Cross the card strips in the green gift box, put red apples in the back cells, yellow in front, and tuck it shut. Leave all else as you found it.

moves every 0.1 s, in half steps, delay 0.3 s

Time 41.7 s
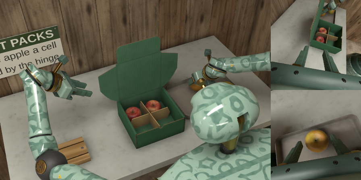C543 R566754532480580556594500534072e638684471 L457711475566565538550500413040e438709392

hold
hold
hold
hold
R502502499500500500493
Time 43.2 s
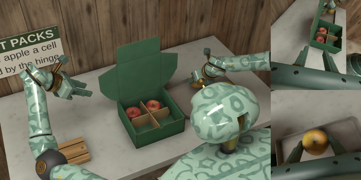C543 R565750532479580556594499535069e637683471 L457711475566565538550500413040e438709392

R449476423484472482500
R443480420484470482500
R435482416484470482500
R431488417484472485500
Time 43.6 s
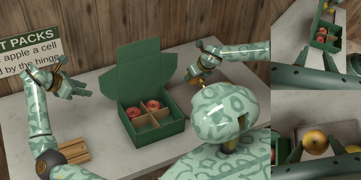C543 R557737520480587545586494550069e634672469 L457711475566564538550500413040e438709392

R426492418485474486500
R423496421488476486500
R422500425489478488500
R419502425488478489500
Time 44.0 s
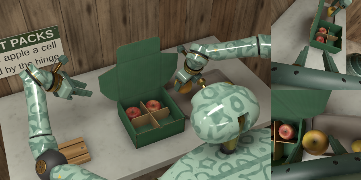C543 R543733502483594530572491569069e621667469 L457711475566565538550500413040e438709392

R417504426488480489500
R419502428489480488500
R421500428489480488500
R432502437491482489500
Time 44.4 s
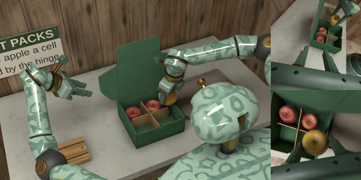C543 R526733486488597519558491581069e603665468 L457711475566565538550500413040e438709392

R451502453495486494500
R471502472496492498500
R491500489
R500500497500500500500
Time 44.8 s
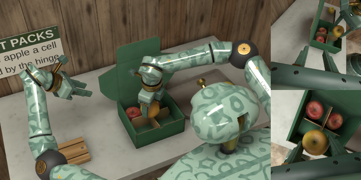C543 R509733470496599510545493589069e583666462 L457711475566565538550500413040e438709392

hold
hold
R500526500
R500554503500498500500
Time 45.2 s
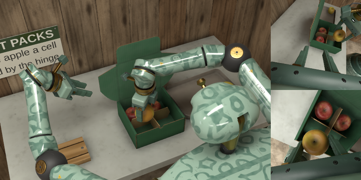C543 R505733467497600508542494591069e578667460 L457711475566565538550500413040e438709392

R500570503
R498574501
R499568498
R499558498
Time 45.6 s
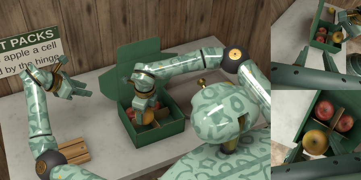C543 R505739467497600508541494591069e578670461 L457711475566564538550500413040e438709392

R502546499
R503532500500500500510
R502516499500498500505
hold
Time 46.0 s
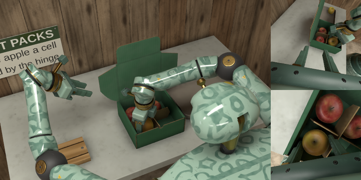C543 R505754468497600508541494591069e576679463 L457711475566565538550500413040e438709392

hold
hold
hold
hold
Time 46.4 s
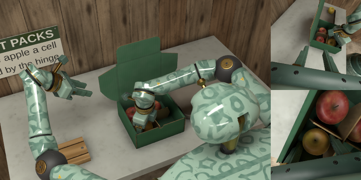C543 R505758468497600508540494591074e575681463 L457711475566565538550500413040e438709392

R502476499
R502450499
R502426496
R509414498501502502500
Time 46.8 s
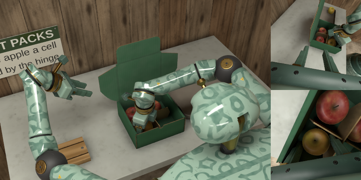C543 R505758468497600508540494591074e575681463 L457711475566564538550500413040e438709392

R536430511502500506500e551446506
R566454530502498509503e583458523
R583482544503498513500e603480530
R591500550503498516500e618496532
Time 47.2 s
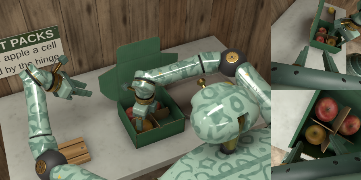C543 R506743467496600509541494591074e578672462 L457711475566564538550500413040e438709392

R593508552503500516500e617506525
R591506550505500515500e615508514
R593506549503498513500e613512505
R590508552503498513500
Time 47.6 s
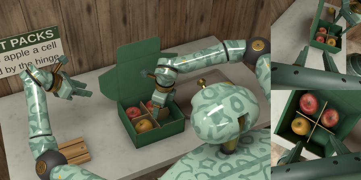C543 R522737476486598511540495592077e600667468 L457711475566564538550500413040e438709392

R590508552505498515500
R593506552505498515503
R593506552505500515500
R591506550505500515500
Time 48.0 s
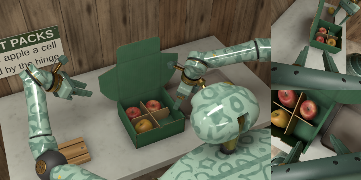C543 R542738488475596514539497592077e626670470 L457711475566564538550500413040e438709392

R591506550505498515500
R590506552505498515500
R591506553505498515500e568528459
R591506553505498515500
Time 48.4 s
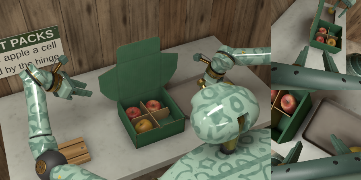C543 R563739500464592517539498592080e649678465 L457711475566564538550500413040e438709392

R589506550505500515500
R586506547505500512500
R570504540504500510500
R546502526504500507500
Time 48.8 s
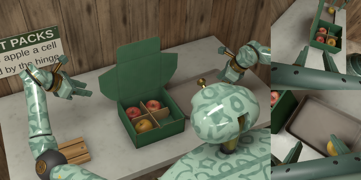C543 R583740512453586519537499593080e665685456 L457710475566564538550500413040e438709392

R523502512
R505502503
R500502500500500500500
hold
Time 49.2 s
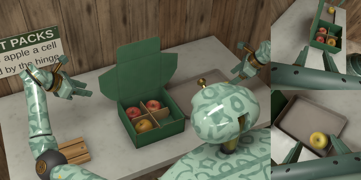C543 R598741520446582521537500593080e671690451 L457711475566564538550500413040e438709392

hold
R494522500500500500505
R489546499500500500507
R487560501
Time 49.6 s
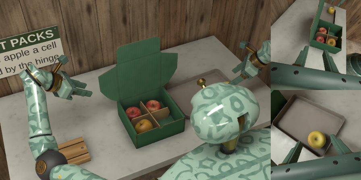C543 R599741521446581522537500593080e671690451 L457711475566565538550500413040e438709392

R487564501500500500485
R489554502e485508516
R491538502e489500509
R496520501
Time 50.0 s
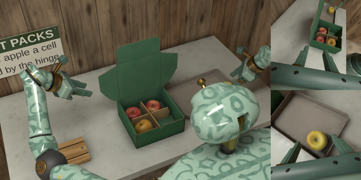C543 R597749521446582521537500593087e670692452 L457711475566565538550500413040e438709392

hold
hold
hold
R502500499500500500493
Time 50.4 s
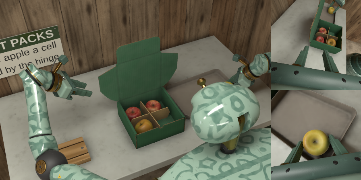C543 R595758522446581521537500593072e667693455 L457710475566564538550500413040e438708392

hold
R502502499500500500493
hold
R499498498500500500493
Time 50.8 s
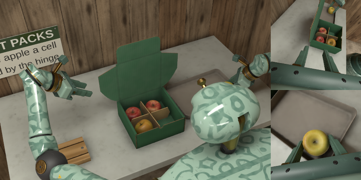C543 R595758522446582521537500593068e667693455 L457711475566564538550500413040e438708392

R499478498
R499452498
R488430492
R473422481499498496500
R450440467496498490500
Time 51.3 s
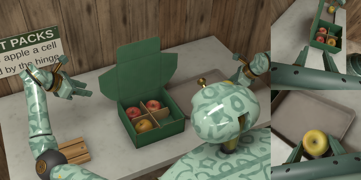C543 R595755522446582521537500593067e668693455 L457711475566565538550500413040e438708392

R428462457497500487500
R418478452498500486500e457458530
R418482449497500487500
R421484449497500487500
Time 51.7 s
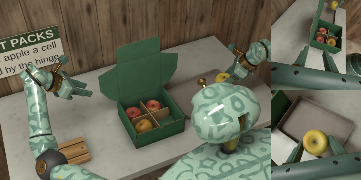C543 R587740516450584520536500593067e667688455 L457711475566565538550500413040e438708392

R421484449495498485500
R418484449495498485500
R419488446495500485500
R422492446496500483500
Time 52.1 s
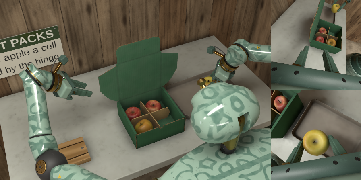C543 R569736506460590518536498593067e656679461 L457711475566565538550500413040e438709392

R424492447496498480500e401458517
R425494444496498480500e394458510
R425496444494500478500e391464502
R426500442494500478500
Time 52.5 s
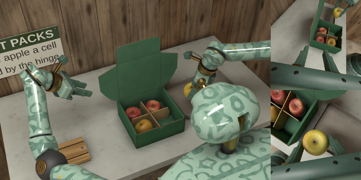C543 R551734494472595514536496593067e638671467 L457711475566565538550500413040e438709392

R431502446494498478500
R446502457496500483500
R465502469496500490500
R484500485
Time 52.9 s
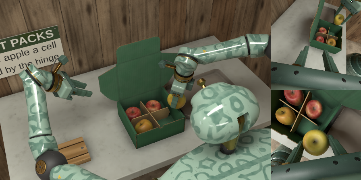C543 R534733482489599510534494594067e614664468 L457711475566565538550500413040e438709392

hold
R502500499500500500500
hold
R500506500
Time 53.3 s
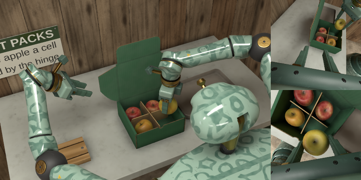C543 R528733476496600508534494594067e600663466 L457711475566565538550500413040e438709392

R500526500
R501550502500502500500
R500566503500504500500
R500576500
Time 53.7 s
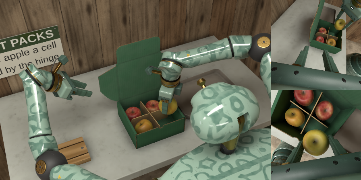C543 R527734476496600508534494594067e600663466 L457711475566564538550500413040e438709392

R500570500
R500558500500500500500
R500544500
R500532497500500500510
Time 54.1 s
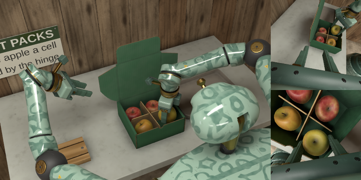C543 R527749477496600508535494593067e598670469 L457711475566565538550500413040e438709392

R502516499500500500505
R502506499
hold
hold
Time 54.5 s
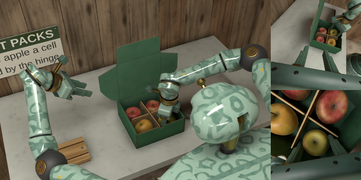C543 R527757477496600508535494593077e596676470 L457711475566565538550500413040e438709392

hold
R502476499
R502450499
R502426496
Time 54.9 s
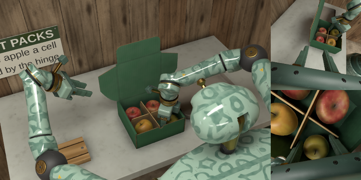C543 R527758477496600507535494593072e596677471 L457711475566564538550500413040e438709392

R505412496501498502497
R515418511501492510500
R523430530499486520494
R531450545498482525500
